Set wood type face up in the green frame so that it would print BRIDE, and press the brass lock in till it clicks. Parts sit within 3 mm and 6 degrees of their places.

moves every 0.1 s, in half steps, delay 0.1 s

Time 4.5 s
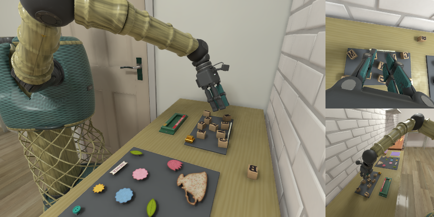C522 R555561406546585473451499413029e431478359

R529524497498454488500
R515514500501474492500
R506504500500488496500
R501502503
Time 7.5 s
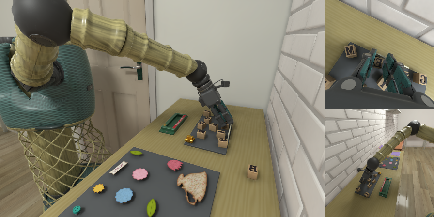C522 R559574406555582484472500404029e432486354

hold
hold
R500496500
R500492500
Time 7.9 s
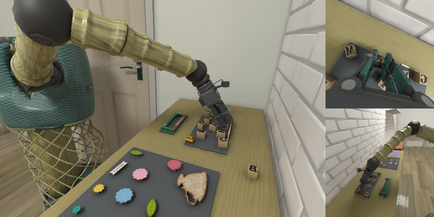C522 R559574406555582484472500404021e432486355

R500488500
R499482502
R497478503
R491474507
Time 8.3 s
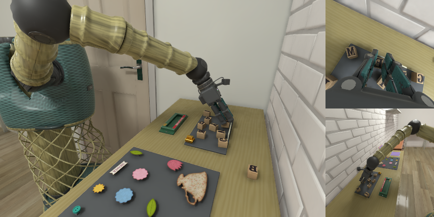C522 R559570406555582484472500404021e431484355

R474472515500502500500e485486494
R449474529500506500500e479480494
R424480542499508502500e474474494
R408484555499508502500e474470496
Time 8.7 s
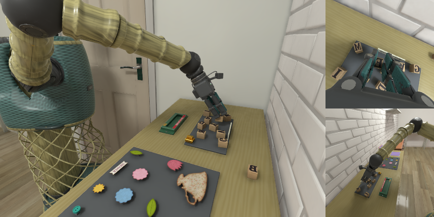C522 R549565412555582482468500405021e426480353

R399490562499510502500e478470500
R394498563499512502500e482472501
R400502559499512502500e487474505
R409504553499510502500e493478508
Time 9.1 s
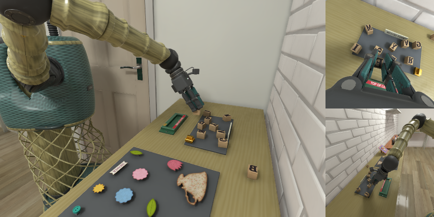C522 R527564424553582478461500408021e422474353

R425506545499508502500
R445510534
R465512522501504503500
R482512512
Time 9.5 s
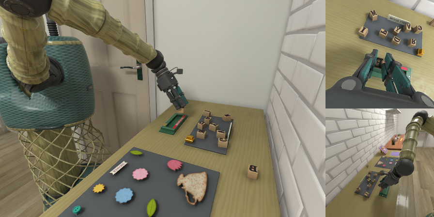C522 R514566432552582475457500410021e422471355

R494510504
R497506501
R499504502
hold
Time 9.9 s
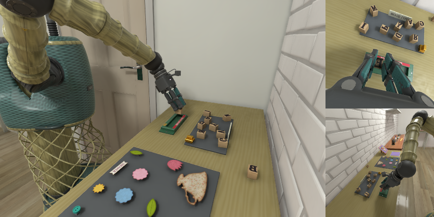C522 R513567432551582475457500410021e423471356

hold
hold
R501502503
R502506505e508508501
R502514505e511512500
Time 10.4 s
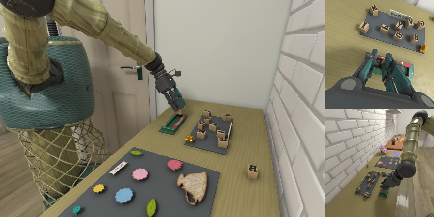C522 R514568433551582475457500410021e424471356

R501522503
R500522500
R502516501
R501510503
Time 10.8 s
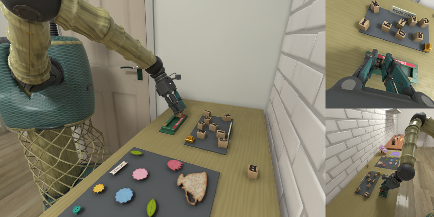C522 R514572433551582475457500410021e425473356

R502508505
R502506505
R502504505
hold
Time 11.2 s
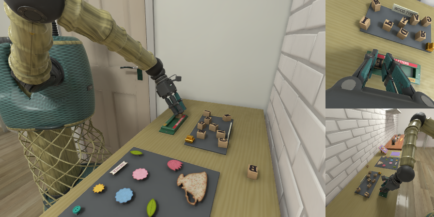C522 R514574434551582475457500410021e427474357

R501500503
hold
hold
R500500500500500500514
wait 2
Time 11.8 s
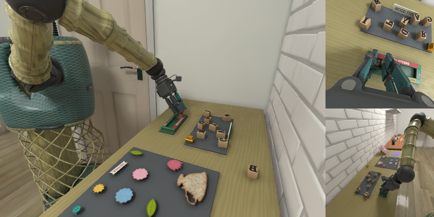C522 R514574434551582475457500410028e427474358

hold
hold
R499494502
R499490502
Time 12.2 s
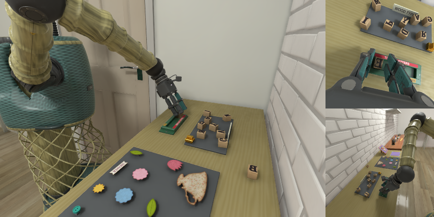C522 R515574434551582475457500410035e427473358

R499482502
R500476500e491496496
R504474495502502501500
R510476487504504506500
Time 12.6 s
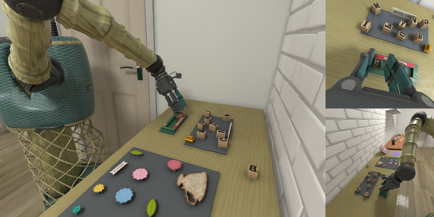C522 R515569434551582475456500410035e425472357

R523480470508508516500
R537486452515514528500e495516485
R551494434522520537500e504532480
R557500424526522541500e513542484
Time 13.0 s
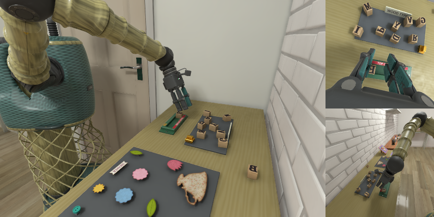C522 R522566424532593481447500415035e424475354

R556504428527522539500e520546489
R550504436526520532500
R539508451521514524500
R527512466513510516500
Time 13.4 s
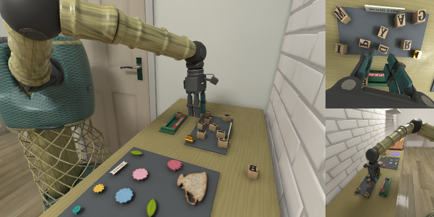C522 R533567410505600497436501423035e428484352

R515514480507506509500
R507514494503502503500
R501510498
R500504500
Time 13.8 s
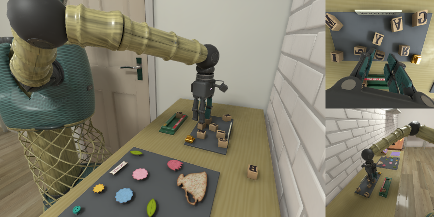C522 R535570407501600500434501425035e430487352

R499500502500502500500
R499500502
hold
hold
R501502503
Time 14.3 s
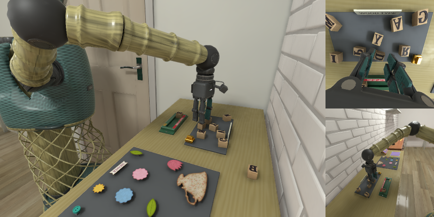C522 R535571406501600500433501426035e431487352

R501504503
R501510503
R499514502
R500516500
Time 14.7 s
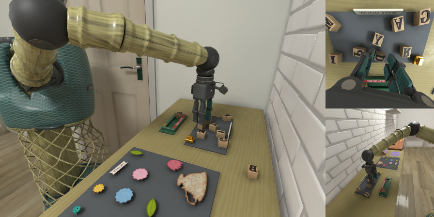C522 R535573407501600500433501426035e431488353

R500516500
R499512502
R499508502
hold
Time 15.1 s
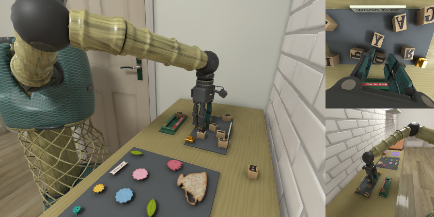C522 R535576407501600500433501426035e432489353

hold
hold
R499500502500500500464
hold
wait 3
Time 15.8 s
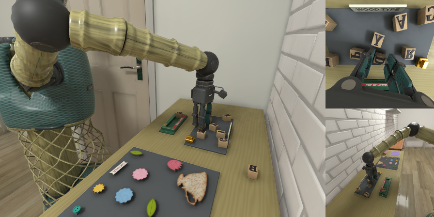C522 R535576407501600500433501426031e432489353

hold
R500496500
R500492500
R499488502e499502497
R499482502
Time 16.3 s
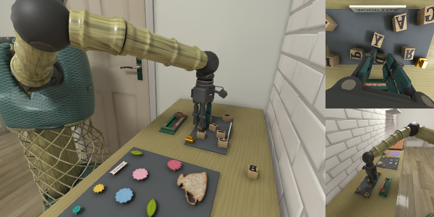C522 R535575407501600500433501426028e431489352

R497478503500502500500
R493474506500508500500
R481474514499528502500
R463474526497554501500e481472499
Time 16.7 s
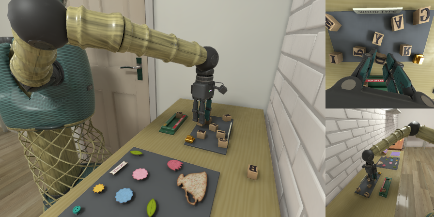C522 R534570408501600500429501429028e430486353

R446480536498574499500
R440486540500584500500
R437490543501586503500e475460503
R439496544499588502500e479464504
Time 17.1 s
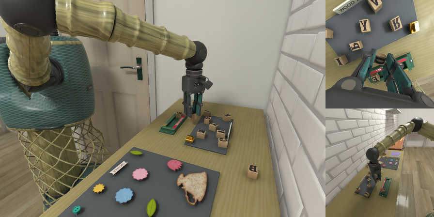C522 R523567415501600500402501478028e424477352

R442502541499586502500
R452504532499570502500
R464504524500550500500
R481504514500528500500
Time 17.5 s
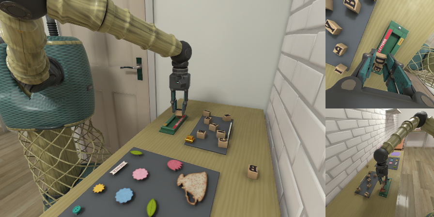C522 R511567423501600499406501534028e421470355

R491506505502514501500
R497506503e502508496
R499504502e502508496
Re503504499
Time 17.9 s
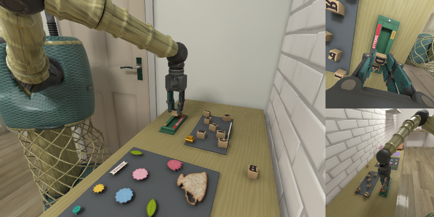C522 R510568424501600500410501543028e420470355

hold
hold
hold
R503502503
R507506505
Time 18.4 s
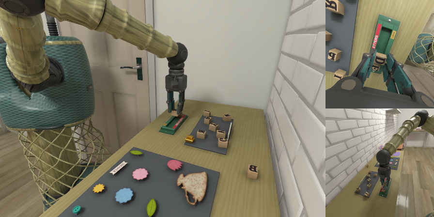C522 R510569424501600500410501543028e421470355

R505512504
R502516501
R500518500
R499518502
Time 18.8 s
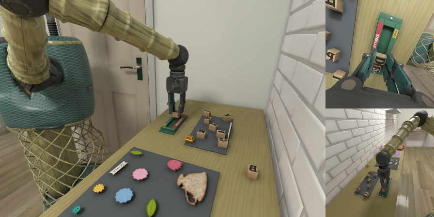C522 R511572425500600500410500543028e423471355

R501518503
R501516503
R499512502
R499506502
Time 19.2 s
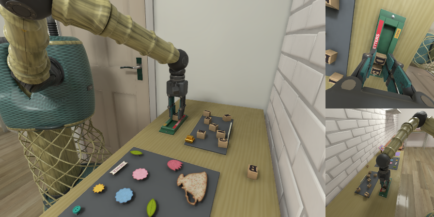C522 R511575425501600500410501543028e424472356

R501504503
R502504505
hold
hold
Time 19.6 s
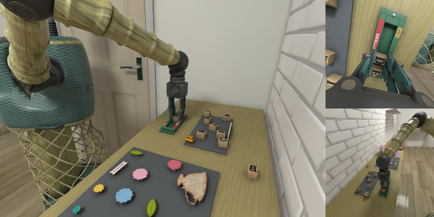C522 R511576426501600500410501543028e425472356

R499500502500500500510
R499500502500500500508
hold
R500500500
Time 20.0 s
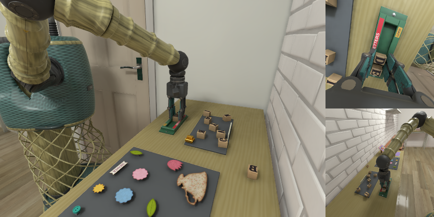C522 R511576426501600500410501543038e425472356

hold
R500494500
R500488500e497502497
R500480500e494498498
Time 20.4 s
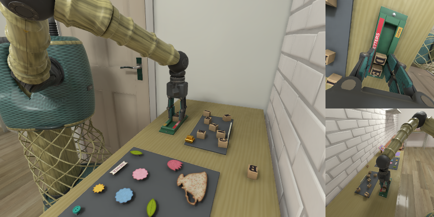C522 R511576426501600500410501543036e424472356

R500478500e496494500
R509474504e501492507
R525474508500504500500e511494515
R557480515499510502500e536498534
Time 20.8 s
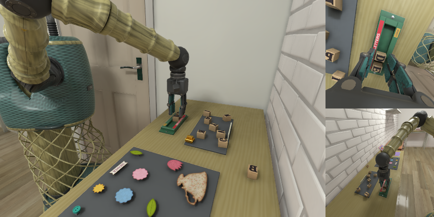C522 R512571426501600500410501543036e423471356

R588488523499514502500e560504555
R609498530500516500500e572512566
R612502528500518500500e573520569
R592504523498516499500e560522559
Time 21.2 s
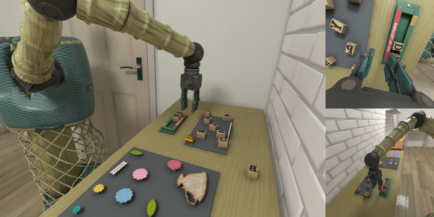C522 R532569431499600500415499553036e439473371

R569506517499512497500
R541506510
R519506506501502498500
R507504503
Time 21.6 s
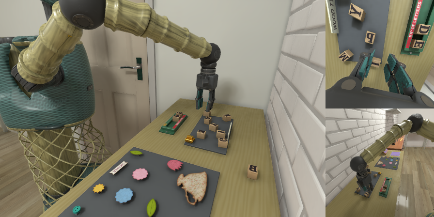C522 R545570434499600500419499559036e446477377

R504504502
R500502500
R498500499
hold
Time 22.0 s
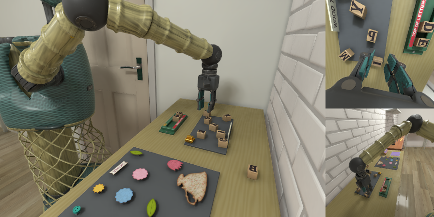C522 R546571434499600500419500559036e446477378

hold
R501502503
R503506503
R504510502
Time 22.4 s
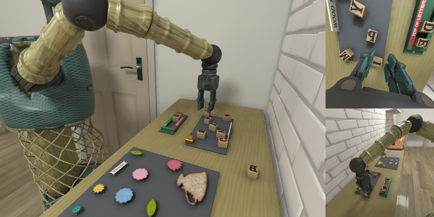C522 R546571434500600500419500559036e446477378

R502514501
R499516502
R499516502
R499514502
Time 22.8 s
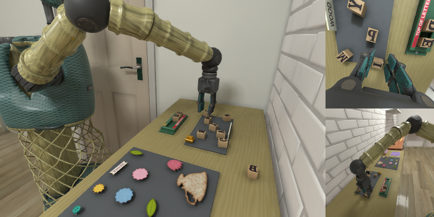C522 R546575434500600500419500559036e447478378

R500510500500502500500
hold
hold
hold
R499498502500500500463
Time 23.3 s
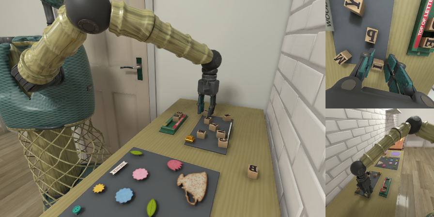C522 R546576434500600500420500559036e448479378

hold
hold
hold
hold
R500494500
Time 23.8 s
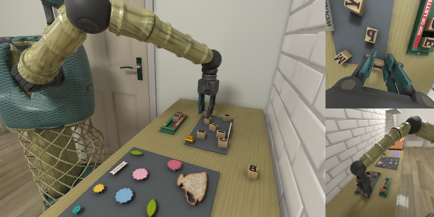C522 R546576434499600500420500559028e448479378

R500488500
R499480502
R496478500
R489474495500498500500
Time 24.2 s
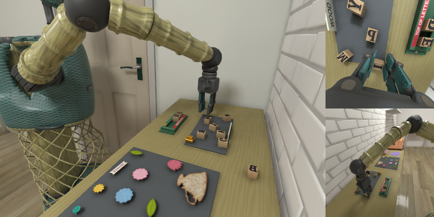C522 R546572434500600500420500559028e447477378

R469474485500494500500e473486472
R440474471500492500500e453482451
R413480460500488500500e433478431
R393484450500486500500e417480418
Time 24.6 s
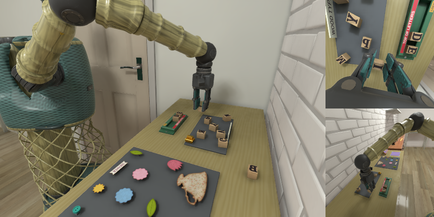C522 R534568428500600500416501554028e437473368

R388492447499484502500e412486419
R392498452501486503500e418496425
R411502459501488503500e430502439
R434504471499490502500e450504458
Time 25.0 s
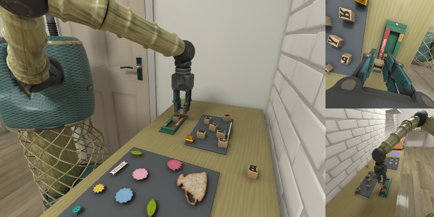C522 R512567418501600500411501545028e419471352

R457506483e469506474
R480504492499498502500
R491504496
R496504498
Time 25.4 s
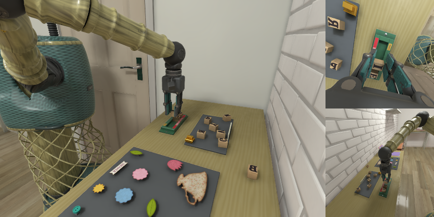C522 R506568415500600500410500543028e414472348

R500504500
hold
hold
hold
R499502502
